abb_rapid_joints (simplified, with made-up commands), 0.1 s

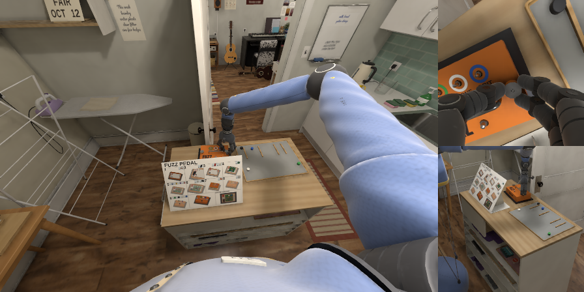R joints 91 26 -120 87 -61 3 -84, 820 -155 81, 0 0 -100, -57 -82 0, 14, tips 0 -19 175, 15 18 177, -15 16 176. Torso joints 871. Base. Camera 138 -15 867, 68 -9 -73, -13 -99 0
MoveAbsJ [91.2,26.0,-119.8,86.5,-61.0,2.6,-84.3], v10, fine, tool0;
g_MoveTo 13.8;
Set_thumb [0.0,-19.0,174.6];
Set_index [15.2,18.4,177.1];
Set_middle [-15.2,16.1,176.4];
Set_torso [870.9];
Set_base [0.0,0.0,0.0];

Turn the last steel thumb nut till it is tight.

MoveAbsJ [88.8,27.2,-115.6,86.3,-63.8,0.0,-63.8], v200, fine, tool0;
g_MoveTo 0.0;
Set_thumb [0.0,0.1,166.0];
Set_index [15.2,1.9,170.6];
Set_middle [-15.2,1.4,171.0];
